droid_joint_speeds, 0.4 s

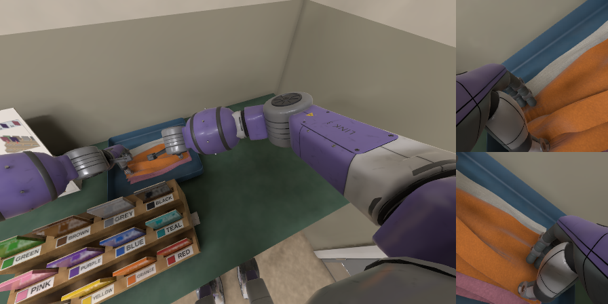R joints 91 8 -102 78 -149 61 -97, 543 82 23, 3 0 -100, 98 17 3, 28, tips 15 25 125, 20 68 125, 4 68 125, -12 69 121. L joints 94 57 -107 99 27 -48 86, 533 276 23, 3 1 -100, -98 -17 -3, 56, tips 16 -13 124, 21 -78 125, 4 -89 125, -12 -84 122. Torso joints 464. Base. Head -15 55. Camera 140 -19 541, 56 -15 -82, -26 -97 0

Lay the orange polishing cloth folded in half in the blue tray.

[0.00, 0.00, 0.00, 0.00, 0.00, 0.00, 0.00, 0.70, 0.000, 0.000, 0.000, 0.003, 0.000, 0.003, 0.000, 0.000, 0.000, 0.000, 0.000, 0.000, -0.02, 0.00, 0.00, 0.01, -0.02, 0.00, 0.02, 0.67, -0.003, 0.001, -0.002, 0.000, 0.014, 0.001, 0.000, 0.022, -0.001, 0.000, 0.031, 0.000, 0.000, 0.000, 0.000, 0.000, 0.00, 0.00]
